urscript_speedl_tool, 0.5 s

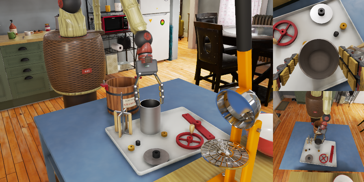R 45 441 939, 7 87 -49, -99 0 -14, 89. Base. Camera 1435, -1 38 92, 100 3 0

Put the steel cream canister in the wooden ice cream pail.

speedl(in_tool([0.036, 0.003, -0.088, -0.02, 0.01, 0.03]), a=5)
rq_move(104)
set_base([0.000, 0.000, 0.000])
